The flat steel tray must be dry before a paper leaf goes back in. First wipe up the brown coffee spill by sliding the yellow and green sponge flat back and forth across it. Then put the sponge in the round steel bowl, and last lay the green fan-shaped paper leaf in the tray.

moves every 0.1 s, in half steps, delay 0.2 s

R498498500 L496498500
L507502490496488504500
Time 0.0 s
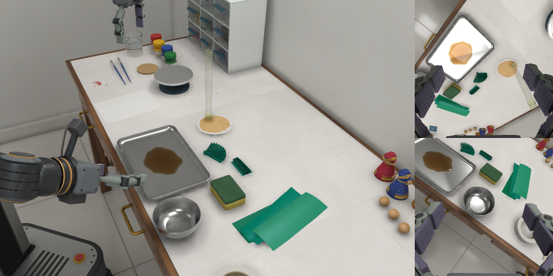C538 R458640402553556564584477451106e352604396 L445619525500600500531500595106e388577581

R500496500 L524508474487470509497
R502492498500500498500 L544516453481450515500
R504490496 L555522438475438518500
R508486495500500496500 L562524429472430520500
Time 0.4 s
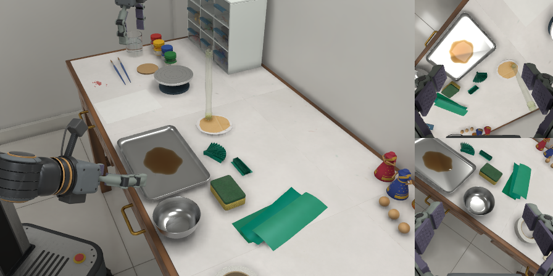C538 R458640402553556564584477451106e352604396 L447620523497600497523504597103e389580578

R510482495498500496500 L564524425472428520496
R512478495498500496500 L564524425470426520500
R514474495498500494500 L566524427470424520500
R514472495498500494500 L566524427470424520500
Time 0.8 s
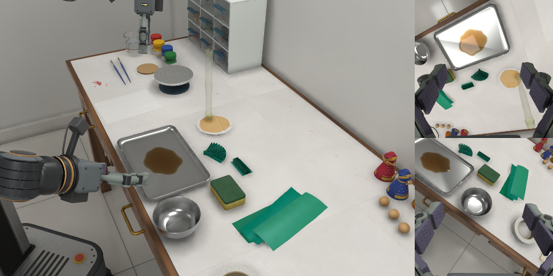C538 R460638402553556564584476451106e353604396 L457624513490598481487518598099e393594562

R516470495498500494500 L568524427470424522496
R519468493498500494500 L570524427470424522500
R521468494498500494500 L570524427470424520500
R521466492498500494500 L570524429470424520500
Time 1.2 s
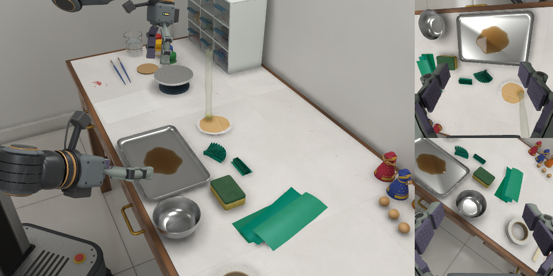C538 R462634401555555563583473451106e355603395 L467628502490592463449528582095e398598551

R519466493499500492500 L570522429470424520497
R519466493499500492500 L570522429468422520500
R519466493499500492500 L570522431470422520500
R519466493498500494500 L572522431470422520500
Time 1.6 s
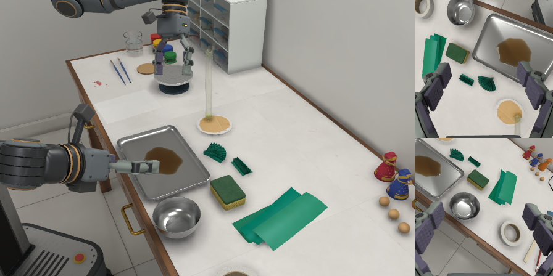C538 R466629400557554563582470451106e357602394 L477632491497585447420530552092e401599543

R516468495498500494500 L572522431470422520496
R514470495498500494500 L572524431470422520500
R512472495498500494500 L572524431468422520500
R510474497 L571524433468424520500
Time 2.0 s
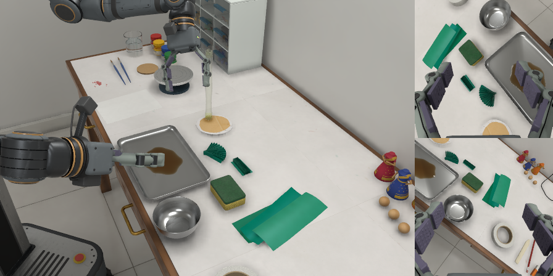C538 R469625399559552562581467452106e359601394 L488636480511577437404524512088e402600536

R508478497498500496500 L571524433468424520497
R506482498 L569522437470426520500
R504486498 L565520443475430518500
L550514456481444513500
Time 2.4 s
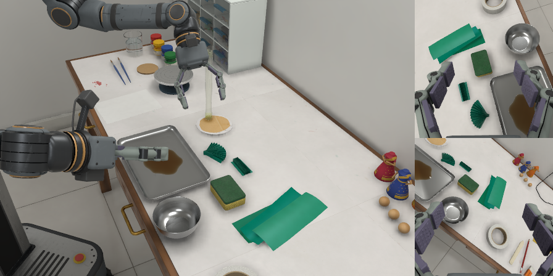C538 R471621398560551562580465452106e361600393 L499640470528569433405511472085e403601528

L530508474487464507500
L515502489
hold
hold
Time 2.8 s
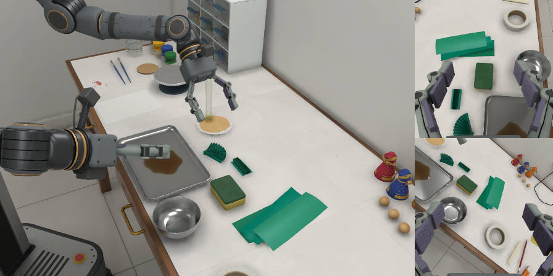C538 R471620398560551561580464452106e361600393 L506642462541565436416500446085e403601520

hold
hold
hold
hold
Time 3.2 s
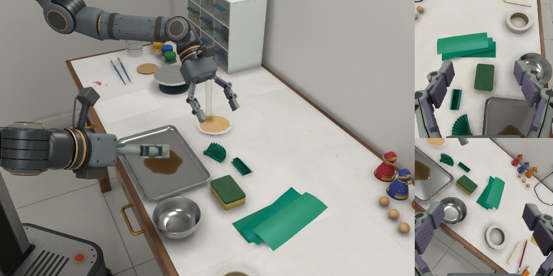C538 R471620398560551561580464452106e361600393 L507642462543564436417500445085e403601520

R496496502 L496496502
hold
hold
hold
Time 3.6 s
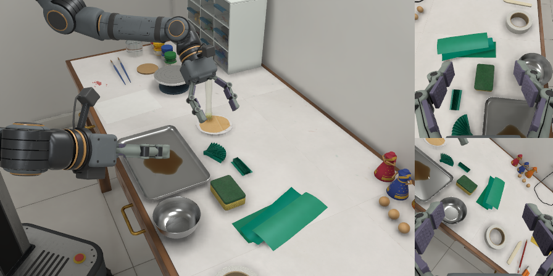C538 R471620398560551562580464452106e361600393 L507642462543564436417500445085e403601520

L498496502
hold
hold
L498498502
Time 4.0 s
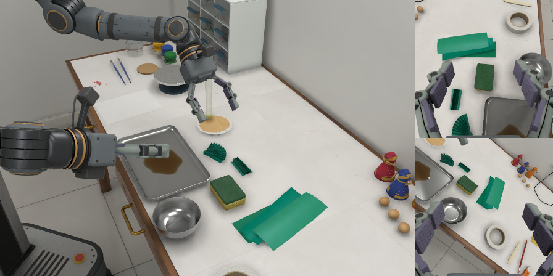C538 R471620398560551562580464452106e361600393 L506642462543564436417500445085e403601520

R498504502e504506500 L498506502e504506496
R498516502e504518500 L498518502e504518496
R498534500e504536500 L498534500e504534496
R498550500e504548500 L498550500e504548496
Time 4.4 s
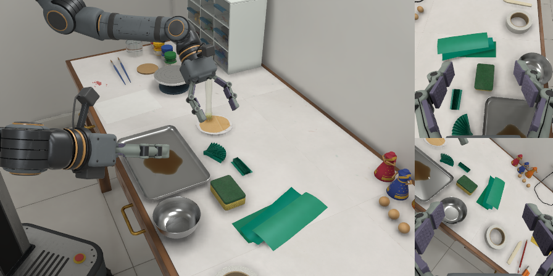C538 R471620398560551561580464452106e361600393 L506643463543564436417500445085e403601520

R498566500e504556502 L498564500e504556496
R498568500e504560502 L498568500e504558496
R498570502e504560502 L498568500e504558496
R498564502e504560502 L498564502e504558496
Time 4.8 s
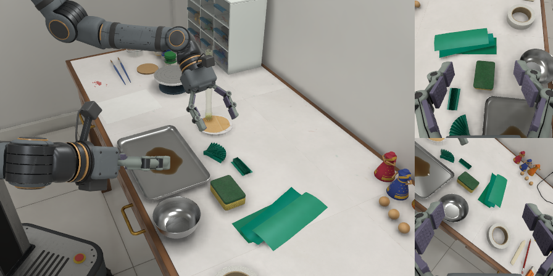C538 R471628398560551561580464452106e361606393 L506650463543564436417500445085e403607520

R498560502e504560500 L496562502e504558498
R498558502e504560500 L496560502e504558498
R498558502e504560500 L496558502e504558498
R498556500e504558500 L498556502e504558498
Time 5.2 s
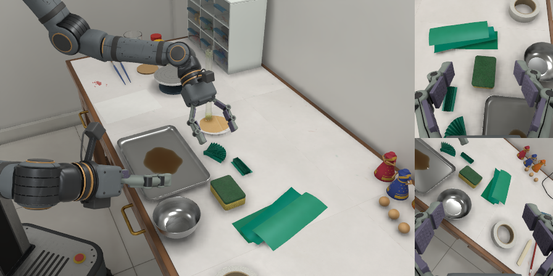C538 R471638398560551562580464452106e361616393 L506661462543564436417500445085e403616520

R498556500e504558500 L498554502e504558498
R498556500e504558500 L498556502e504558498
R498556500e504558500 L498556500e504558496
R498558502e504560500 L498558500e504558496
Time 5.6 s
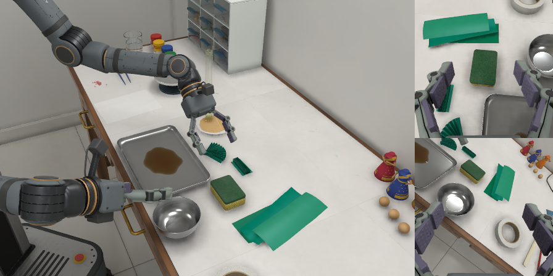C538 R471647398560551562580464452106e361625393 L506669463543564436417500445085e403626520

R498554502e504560500 L498554500e504558496
R498544502e504558498 L498544500e504558498
R498528502e504542498 L498528500e504542498
L498514502
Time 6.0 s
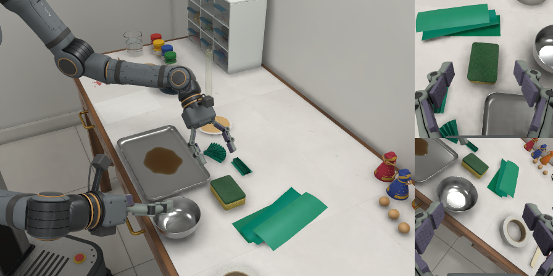C538 R471656398560551561580464452106e361634393 L506678463543564436417500445085e403635520

R496504500
hold
hold
hold
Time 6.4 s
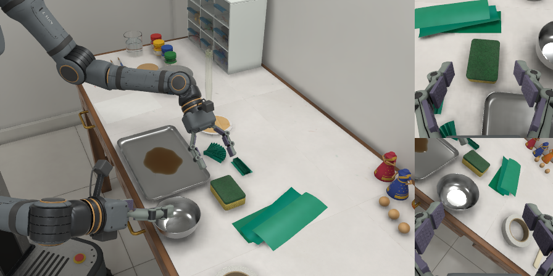C538 R471659398560551561580464452106e361639393 L506681463543564436417500444085e403640520

hold
L500502498
L509524487
L520552471500500500503
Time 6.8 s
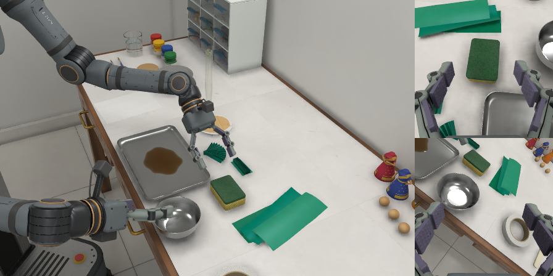C538 R471659398560551562580464452106e361639393 L506681463543564436417500445085e403640520

L529576458
L534590454
L529582458
L521568467
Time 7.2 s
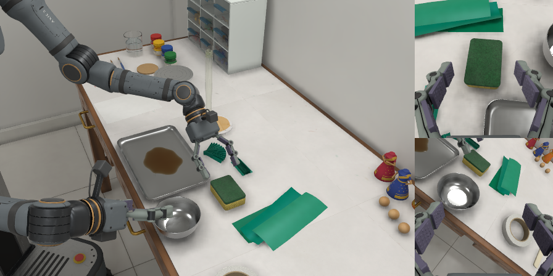C538 R471659398560551561580464452106e361639393 L510689459542564436417500445088e407638517

R498498502 L510544481502498500500
hold
hold
L496500502500498500460
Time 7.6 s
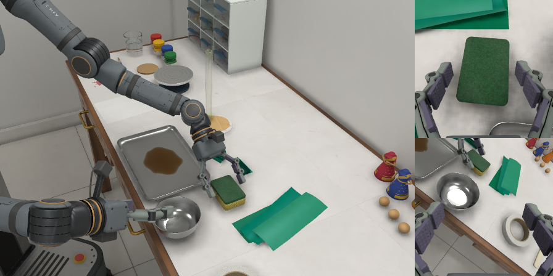C538 R471659398560551561580464452106e361639393 L513699453542564436417500445088e417629510

L498496502500500500460
L496496502500500500460
L498496502500500500462
hold
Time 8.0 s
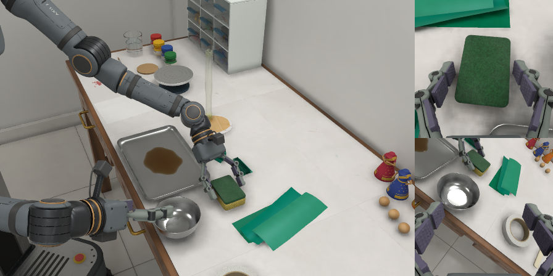C538 R471659398560551561580464452106e361639393 L513700453543564436417500444077e418628509

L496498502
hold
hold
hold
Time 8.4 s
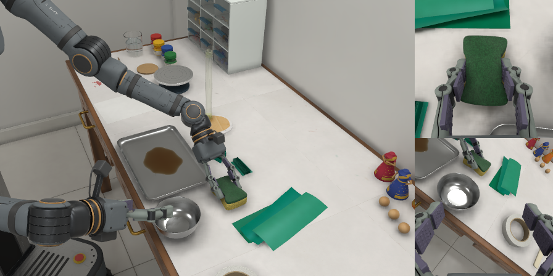C538 R471659398560551562580464452106e361639393 L513699453543564436417500444047e418628509

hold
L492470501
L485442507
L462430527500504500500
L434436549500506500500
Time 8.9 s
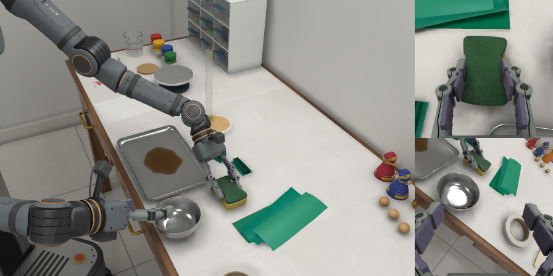C538 R471659398560551562580464452106e361639393 L513698453543564436417500444046e418628509

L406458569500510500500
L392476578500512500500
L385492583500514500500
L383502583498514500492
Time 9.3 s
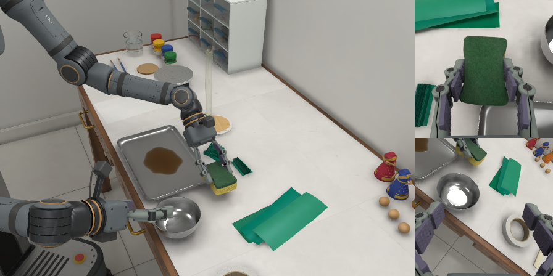C538 R471659398560551562580464452106e361639393 L505690460541565436416500446051e405639516

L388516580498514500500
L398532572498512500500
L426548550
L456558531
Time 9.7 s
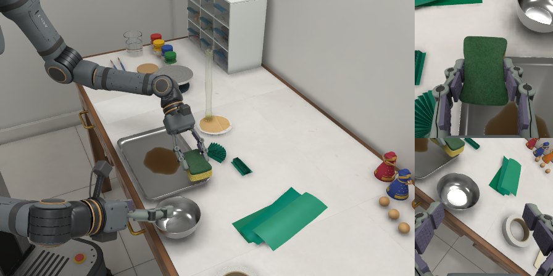C538 R471659398560551562580464452106e361639393 L488690473537564433413500452051e390646530

L481548513
hold
hold
L496506502
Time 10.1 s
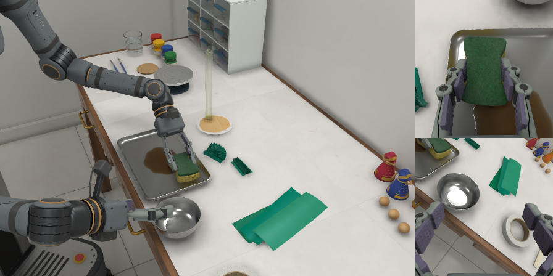C538 R471659398560551562580464452106e361639393 L482698478535564432411500454046e384647537

hold
L498504502502502502496
L498504502502502502509
hold
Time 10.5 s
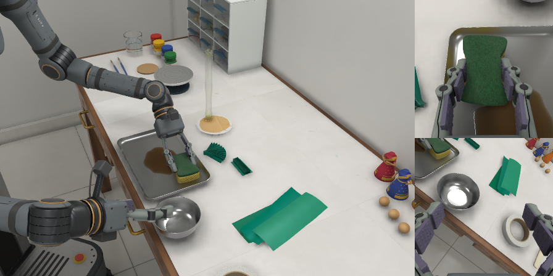C538 R471659398560551562580464452106e361639393 L481698478535564432411500454046e384647536

hold
L475502542500500500500
L453502585
L432502623
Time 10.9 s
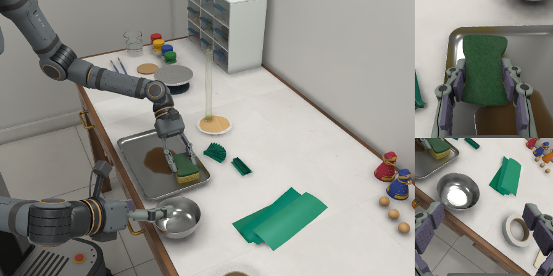C538 R471659398560551562580464452106e361639393 L481699478534564432411500455047e384646536

L423502642
L420502646
L419502636
L411502587
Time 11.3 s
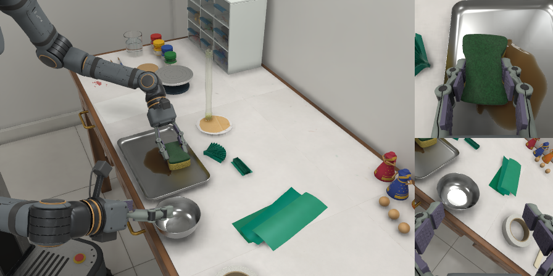C538 R471659398560551562580464452106e361639393 L473699494535564432411500454047e378644550

L400502528
L389502479
L392500447
L434500419
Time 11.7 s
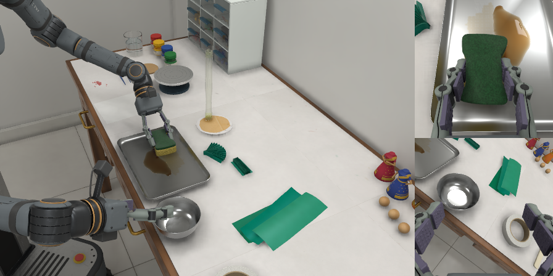C538 R471659398560551562580464452106e362639393 L461699507535564432411500454047e369634568

L488500391
L538500371
L565500357
L574500353
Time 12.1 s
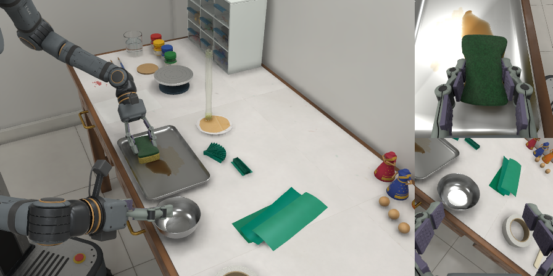C538 R471659398560551561580464452106e362639393 L451699496535564432411500454047e359636566

L568498367
L537498441
L500498526
L468500602
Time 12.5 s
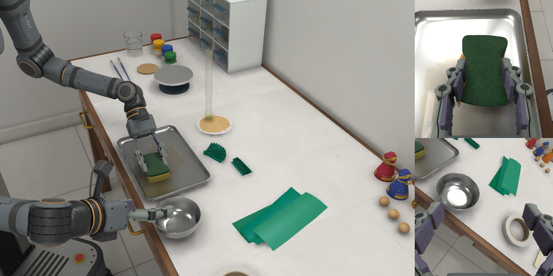C538 R471659398560551561580464452106e362639393 L462699475535564431411500455047e365647542

L453500643
L448502658
L453502647
L488502575
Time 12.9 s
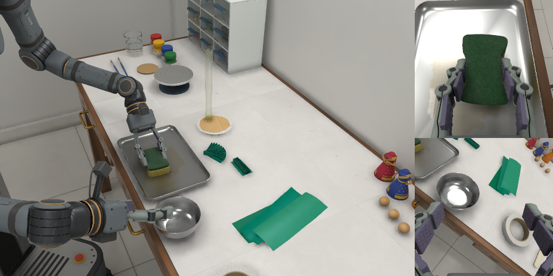C538 R471659397560551562580464452106e361639393 L460699484535564432411500455047e364645549

L529500492
L564500423
L585500384
L592500369
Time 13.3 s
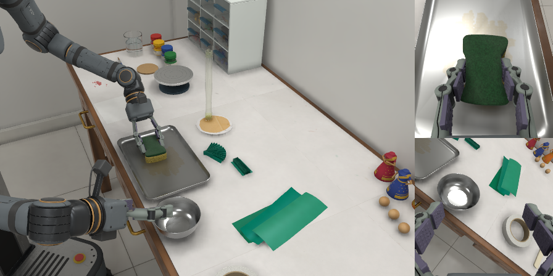C538 R471659398560551561580464452106e362639393 L457699498534564431411500455047e364637564

L586500378
L546498445
L504498528
L466500602
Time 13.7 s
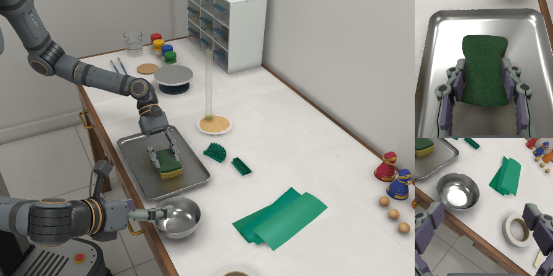C538 R471659398560551561580464452106e362639393 L471699480534564431411500455047e373647544

L447500642
L440502656
L445500644
L477502570
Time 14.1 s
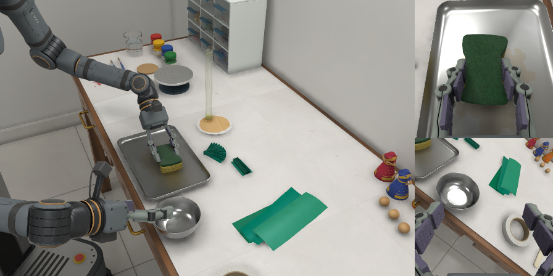C538 R471659398560551562580464452106e361639393 L467699491535564432411500455047e373644550

L515500485
L547500413
L566500375
L573500359
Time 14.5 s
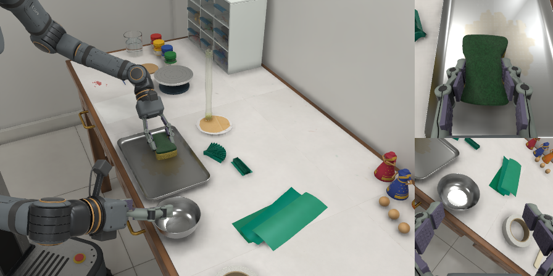C538 R471659398560551561580464452106e362639393 L465699502535564431411500455047e370637564

L566498369
L525498436
L477498516
L435500585
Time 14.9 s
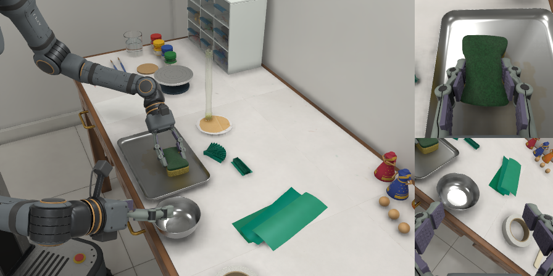C538 R471659398560551561580464452106e362639393 L475699482535564431411500455047e377646544

L410502621
L403502635
L408502623
L446500554
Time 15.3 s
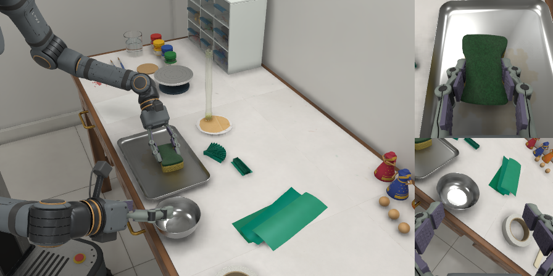C538 R471659398560551562580464452106e361639393 L468699491535564432411500454047e373644550

L488500473
L526500402
L545500365
L554500350
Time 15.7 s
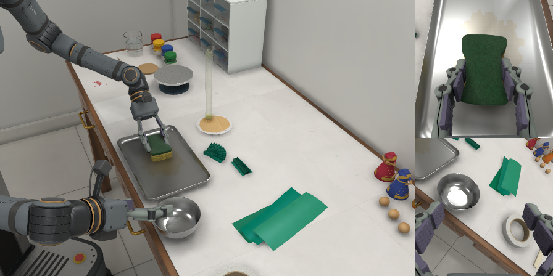C538 R471659398560551561580464452106e362639393 L460699499535564431411500455047e367637564

L549498359
R498498500 L514498429
L469498510
L431500583
